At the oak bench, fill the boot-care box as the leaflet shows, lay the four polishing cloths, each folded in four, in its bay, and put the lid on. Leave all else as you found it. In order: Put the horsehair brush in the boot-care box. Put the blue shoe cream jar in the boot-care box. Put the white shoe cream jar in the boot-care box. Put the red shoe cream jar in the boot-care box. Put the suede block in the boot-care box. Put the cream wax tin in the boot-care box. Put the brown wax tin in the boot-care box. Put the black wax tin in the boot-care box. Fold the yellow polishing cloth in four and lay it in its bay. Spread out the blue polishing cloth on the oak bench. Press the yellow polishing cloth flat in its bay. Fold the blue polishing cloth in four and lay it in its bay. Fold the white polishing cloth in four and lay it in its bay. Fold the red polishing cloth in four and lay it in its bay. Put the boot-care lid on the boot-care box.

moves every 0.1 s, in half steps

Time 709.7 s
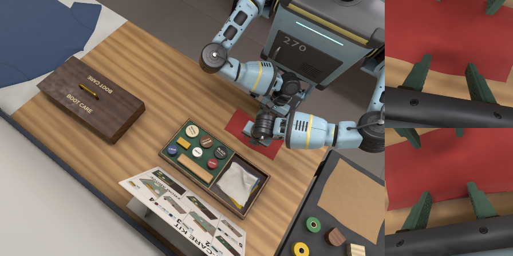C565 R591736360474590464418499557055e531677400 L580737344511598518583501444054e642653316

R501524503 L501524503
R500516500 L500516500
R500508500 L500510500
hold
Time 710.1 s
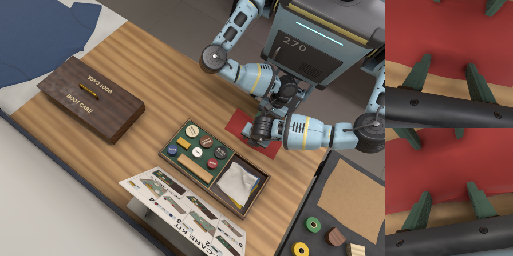C565 R591740360474590464418499557055e531679400 L580741344511598518583501444054e642655317

hold
hold
R500502500 L500500500
R499504497 L500504500
R499506497 L500506500
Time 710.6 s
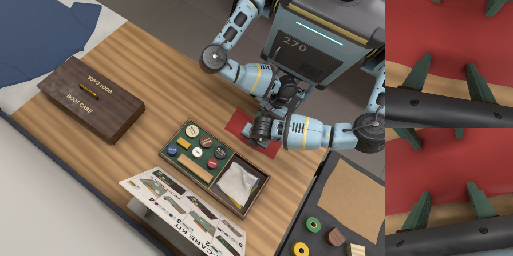C565 R591740360474590464418499557055e531679400 L580742344511598517583501444054e642656317

R499506497 L501508503
R499504497 L501508503
R498506499 L501508503
R496506498 L501510503
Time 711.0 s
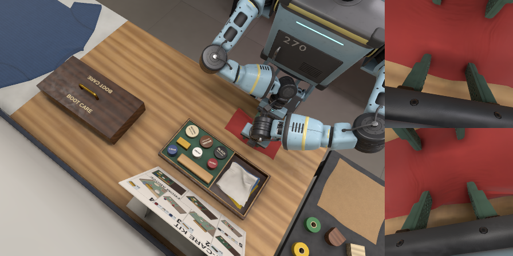C565 R590741360474590464418499557055e531679401 L580742345511598517583500444054e642656317

R497506497 L501508503
R499506497502500501500
hold
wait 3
L502506501501500498500
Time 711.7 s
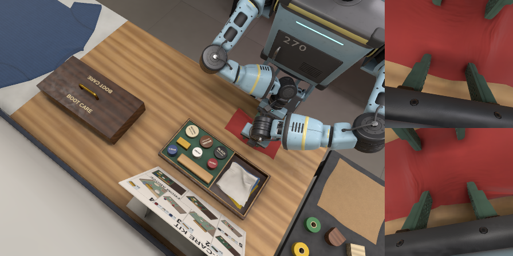C565 R590742360474590464418499557055e531679400 L580742345511598517583500444054e642656317

R498504499500500500494 L502506501501500498496
hold
R499506497
hold
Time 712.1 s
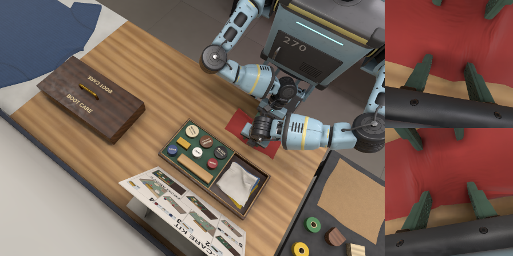C565 R590742359474590464418499557055e531679400 L580742345511598517583500444050e641656317

hold
L502508501
hold
hold
R498506499500500500495 L502506501500500500494
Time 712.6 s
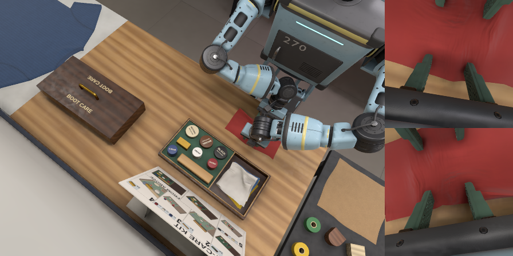C565 R590742359474590464418499557049e531679400 L580742345511598517583500444050e641656317

hold
L502508501
hold
R498506499501500498495 L502508501501500498495
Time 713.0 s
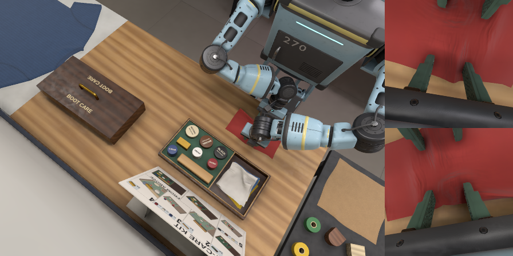C565 R590742359474590464418499557045e531679400 L580742345511598517583500444045e642656317

hold
R498506499502500501500
L502506501
R498506499500500500495 L502506501502500501495
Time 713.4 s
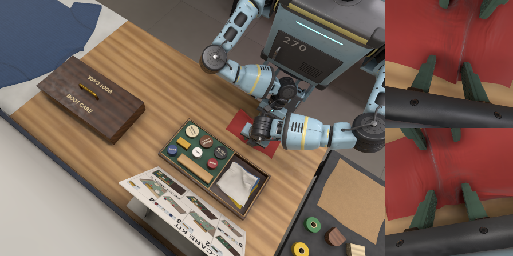C565 R590742359474590464418499557040e531679400 L580742345512598517583500444040e641656317

L502508501
hold
hold
R496508498502500501494 L502508501501500498495
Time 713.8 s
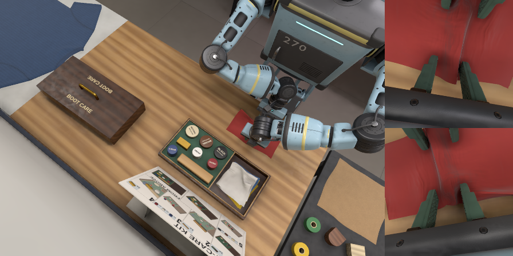C565 R590742359475590464418499557035e531679401 L580742345511598517583500444035e642656317

hold
R498506499
hold
R498506499500500500495 L502508501500502500495
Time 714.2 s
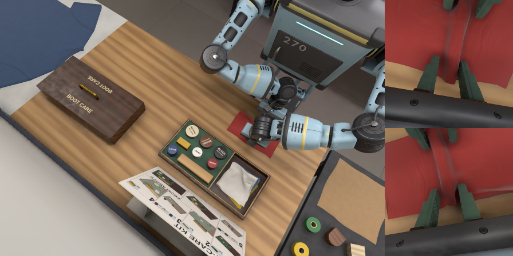C565 R590742359474590464418499557030e531679401 L580742345512598517583500444030e641656317

hold
L500506500
R498508499
R497508501502500501495 L502508501500500500495
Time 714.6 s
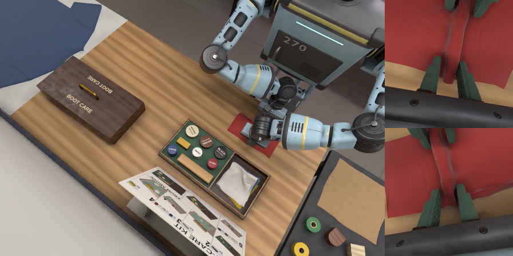C565 R590742359474590464418499557025e531680401 L580742345512598517583500444025e641656317

hold
hold
hold
R497506501501500498494 L502508501503500499494
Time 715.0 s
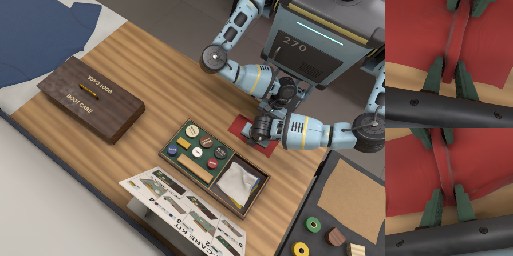C565 R590742359474590464417499556021e531679401 L580742345511598517583500444021e641656317

hold
R498508499
L500506500500500500500
R497508501502500501495 L500508500500500500495
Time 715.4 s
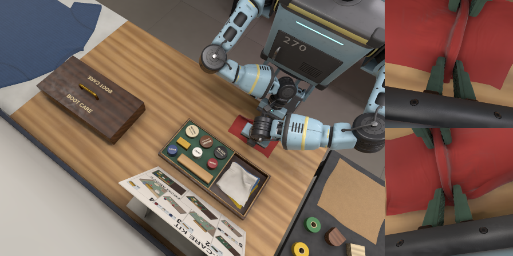C565 R590742359475590464417500556015e531680401 L580742345512598517583500444015e642656317

hold
hold
hold
R497508501502500501494 L500508500500500500494
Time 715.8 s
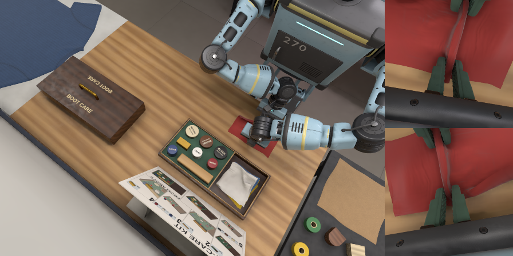C565 R590742359475590464417500556011e531680401 L580742345512598517583500444013e641656317

R497508501502500501494
L500508500500500500494
L500506500502500501494
L500508500502500501495
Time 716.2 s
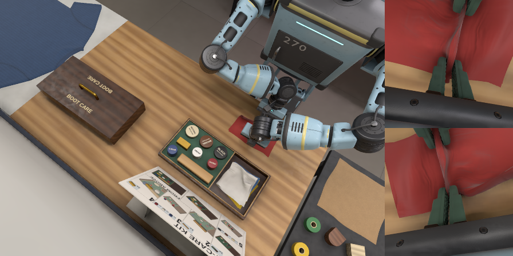C565 R590742359475590464417500556004e531680401 L580742345512598517583500444011e642656317

R497508501502500501490
hold
hold
R500506500 L500506500
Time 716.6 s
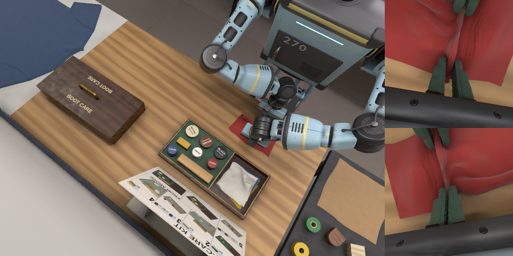C565 R590742359474590464418499557002e531679401 L580742345511598517583500444011e642657317

R500508500
L500508500
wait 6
L500508500500500500505
L500506500
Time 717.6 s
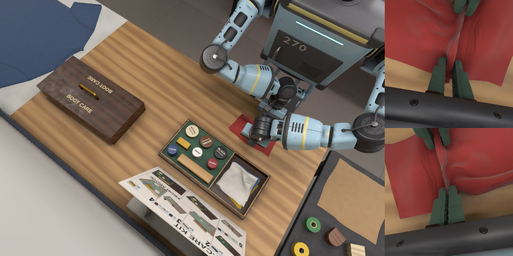C565 R590742359474590464418499557002e531680401 L580742345511598517583500444012e642657317

L500504500500500500510
L499502502500502500505
L499500502
L497500501500500500506
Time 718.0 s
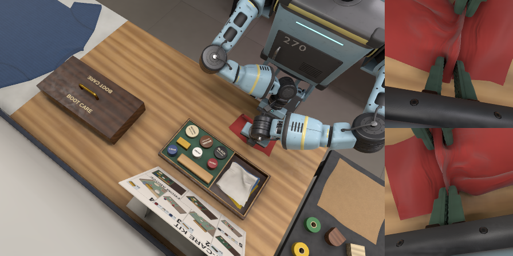C565 R590742359474590464418499557002e531680401 L580742345512598517583500444017e641656317

L495500502502500501509
hold
L497500501500500500500
hold
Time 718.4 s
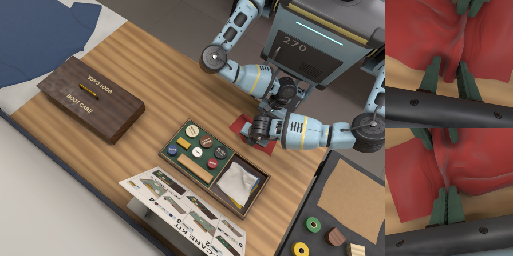C565 R590742359474590464418499557002e531680401 L579742345511598517583500444026e641657318

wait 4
L500502500
hold
hold
hold
L500504500
L500506500
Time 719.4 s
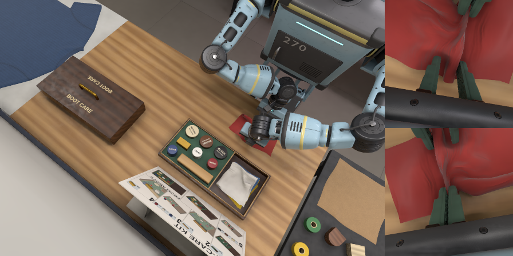C565 R590742359474590464418499557002e531680401 L579742346511598517583500444026e641657318

L502506501
L502508501
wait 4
L500506500501500498495
hold
hold
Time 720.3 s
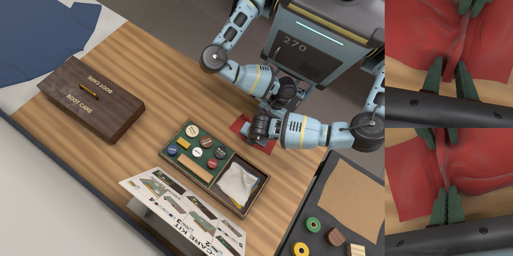C565 R590742359474590464418499557002e531680401 L579742346512598517583500444021e640657318

L503506499
L503506499500500500495
hold
hold
hold
